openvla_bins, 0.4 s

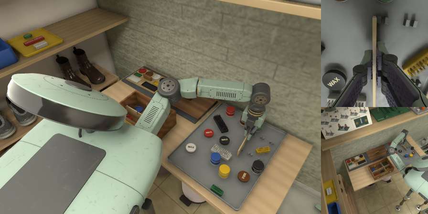R 410 126 1003, 8 72 69, 80 37 -48, 4. Base. Camera 864, -8 -72 -69

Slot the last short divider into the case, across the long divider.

127 121 121 128 128 128 0 128 128 128
